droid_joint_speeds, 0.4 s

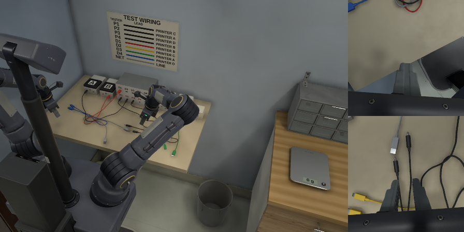R joints 28 45 46 97 -36 55 -61, 487 -118 77, -1 37 -93, 100 2 0, 21. L joints 23 -2 9 127 -15 43 -38, 336 284 129, 18 -11 -98, -54 -84 0, 0. Torso joints 516. Base. Camera -548 -595 1116, 72 21 -66, 31 -95 3

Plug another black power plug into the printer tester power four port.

[-0.36, 0.21, -0.09, -0.07, -0.04, -0.17, 0.26, 0.81, 0.09, -0.17, -0.14, 0.04, 0.11, 0.05, -0.21, 1.00, 0.000, 0.000, 0.000, 0.000]
